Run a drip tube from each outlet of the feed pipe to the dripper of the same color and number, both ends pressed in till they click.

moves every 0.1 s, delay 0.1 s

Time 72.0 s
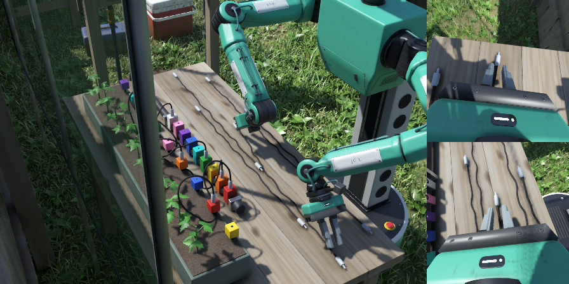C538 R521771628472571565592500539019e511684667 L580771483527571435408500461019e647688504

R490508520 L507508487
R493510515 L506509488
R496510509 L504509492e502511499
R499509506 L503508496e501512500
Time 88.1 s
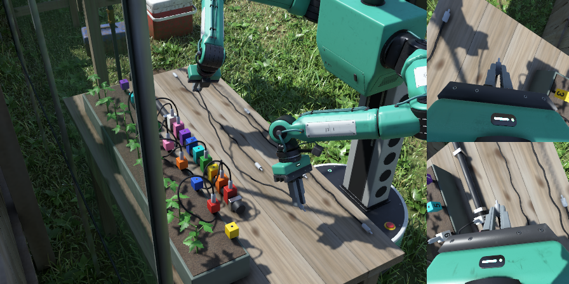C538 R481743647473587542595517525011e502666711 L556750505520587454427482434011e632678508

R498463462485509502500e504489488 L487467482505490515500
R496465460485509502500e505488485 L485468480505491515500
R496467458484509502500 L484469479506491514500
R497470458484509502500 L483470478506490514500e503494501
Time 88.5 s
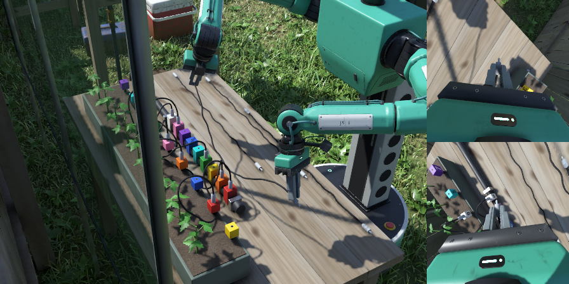C538 R479727629475594524597524506011e504660707 L550736496506593465443474422011e639676507

R497473456484509502500 L481470477505490515500
R498475454484509502500 L479471477505490515500
R500479452484509502500e505499473 L478473477505490515500
R503483451484509502500e507497472 L477475477505490515500
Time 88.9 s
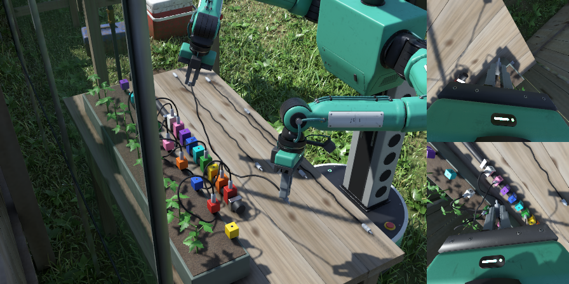C538 R477716608474596505595527486011e506659699 L541724486490596474462472412011e640674507

R507487450484509503500 L476477478505491515500
R511491450484509503500 L475478480506491515500
R516498451484509502500 L475481484505490515500
R521504452484509502500e508507473 L475485488505490515500
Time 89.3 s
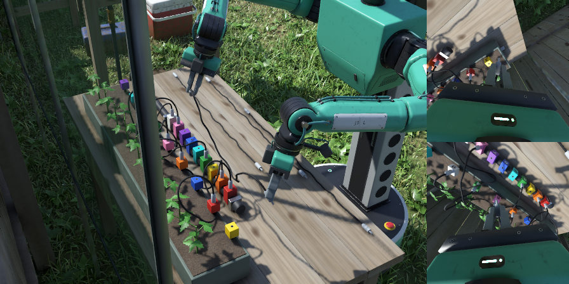C538 R480711585469594487591525467011e509658686 L529714476472594480482474405011e637674507

R527511457484509503500e507507476 L475490494505490515500
R531518465484509503500e504509482 L476494500505490514500
R533528478484508502500e500511490 L479501507505491514500
R532535490485508502500 L481509512505491514500
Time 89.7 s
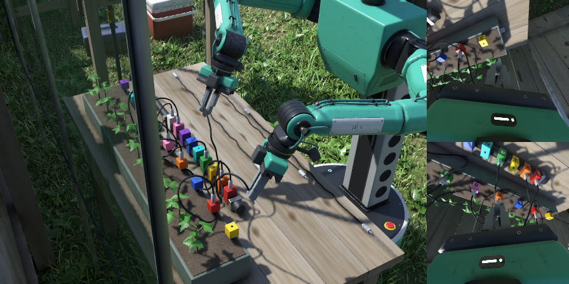C538 R492718567462588470584519449011e512661677 L518711474455588482502481402011e633675508

R526542497485509501500 L483516513505490515500
R518546500485509501500 L486522513506491514500e507515497
R507549499485509502500 L489529510506491514500e509516497
R498548497486508502500 L492533508505491513500
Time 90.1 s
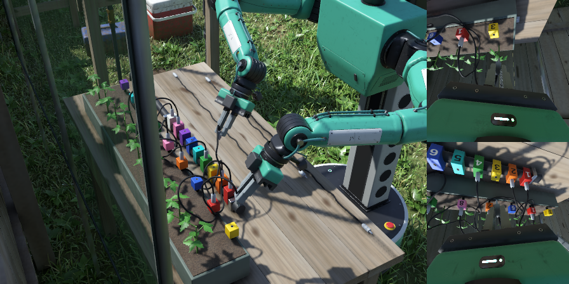C538 R502737565455578457576508435011e509668676 L511720479440578482519492402011e636681507

R493540496489506501500 L495533506503494510500
R491531496494503501500e498526496 L498530504502497506500
R492520498e501515493 L500521503
R496510499499501500500 L501513502
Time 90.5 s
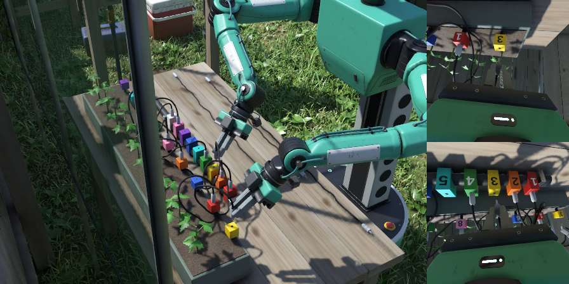C538 R498754562450571451571501429011e507682675 L509735480432571481528500404011e639688505

R498504500 L501506502
hold
hold
hold
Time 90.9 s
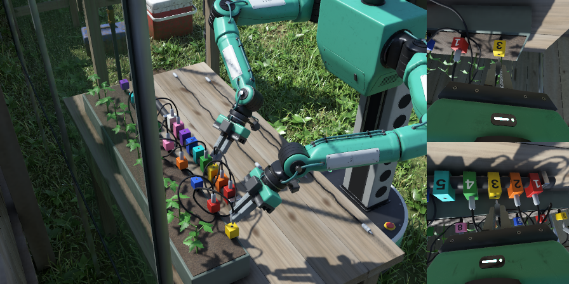C538 R497756562450571450570500429011e507684674 L509737480432571481527500404011e639690505

hold
hold
R501498502 L500498502
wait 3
R499501502 L500500502
R498504502 L499502503
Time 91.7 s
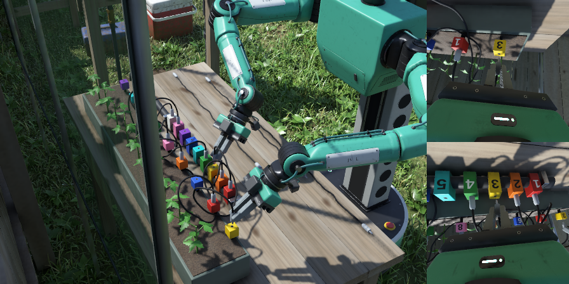C538 R498756562450571451570500429011e507684674 L509737481432571481527500404011e639690505

R499505502 L499504503
R500505501 L500505502
R500504501 L501504501
R501504501 L501504501
